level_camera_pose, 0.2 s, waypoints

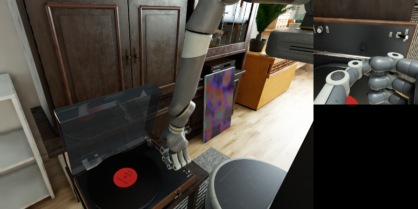R 61 594 583, -12 99 1, 62 8 -78, 0, tips 0 0 176, 30 14 132, 0 14 133, -30 14 132. Camera 1135, 1 47 88, 100 -1 0
R515648396488599501562508422000t500500500i500500500m500500500r500500500

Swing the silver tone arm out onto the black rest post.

R517648397488599501562509422000
